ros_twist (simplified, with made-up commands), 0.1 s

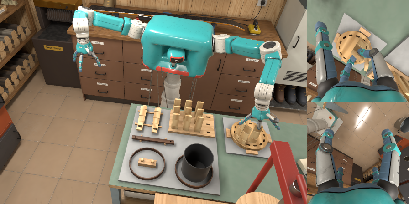R 441 -422 291, -1 -1 -100, -1 -100 1, 126, tips 0 -73 123, 72 0 123, 0 72 123, -72 0 123. L 531 505 183, 2 23 -97, 99 -10 0, 5, tips 0 8 122, 85 0 118, 0 -10 122, -85 0 118. Base. Camera 1431 164 1060, -71 -15 -69, -25 97 5

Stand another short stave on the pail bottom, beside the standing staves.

right_twist: {linear: {x: 0.000, y: 0.000, z: 0.000}, angular: {x: 0.00, y: 0.00, z: 0.00}}
right_gripper: {position: 0.126}
right_thumb: {thumb_x: 0.000, thumb_y: 0.000, thumb_z: 0.000}
right_index: {index_x: 0.000, index_y: 0.000, index_z: 0.000}
right_middle: {middle_x: 0.000, middle_y: 0.000, middle_z: 0.000}
right_ring: {ring_x: 0.000, ring_y: 0.000, ring_z: 0.000}
left_twist: {linear: {x: -0.003, y: -0.003, z: -0.015}, angular: {x: 0.00, y: 0.00, z: 0.00}}
left_gripper: {position: 0.000}
left_thumb: {thumb_x: 0.000, thumb_y: 0.000, thumb_z: 0.000}
left_index: {index_x: 0.000, index_y: 0.000, index_z: 0.000}
left_middle: {middle_x: 0.000, middle_y: 0.000, middle_z: 0.000}
left_ring: {ring_x: 0.000, ring_y: 0.000, ring_z: 0.000}
cmd_vel: {linear: {x: 0.000, y: 0.000}, angular: {z: 0.00}}
